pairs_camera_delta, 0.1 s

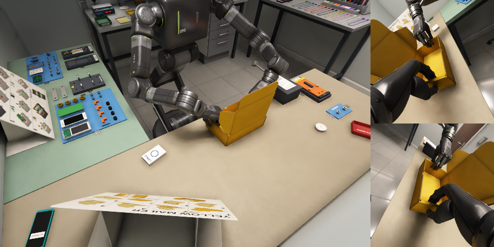R 128 2 918, 14 65 75, 95 -30 9, 14, tips 14 31 124, 23 58 125, 6 62 126, -10 43 56, -22 42 51. L 321 -85 996, -9 75 66, 70 -42 57, 13, tips 15 -33 123, 23 -59 124, 6 -63 125, -10 -43 56, -22 -41 51. Base. Camera 1524, -1 -69 -73

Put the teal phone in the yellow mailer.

R: grip=+29 thumb thumb_x=+1 thumb_y=-16 thumb_z=+1 index index_x=+1 index_y=+19 index_z=+1 middle middle_x=+0 middle_y=+15 middle_z=-1 ring ring_x=+0 ring_y=-2 ring_z=+5 little little_x=+0 little_y=-2 little_z=+5 | L: position x=+0 y=+0 z=+0 grip=+29 thumb thumb_x=+0 thumb_y=+17 thumb_z=+1 index index_x=+1 index_y=-18 index_z=+1 middle middle_x=+0 middle_y=-15 middle_z=+0 ring ring_x=+0 ring_y=+2 ring_z=+4 little little_x=+1 little_y=+2 little_z=+5 | base forward=+0 left=+0 turn_left=+0.0
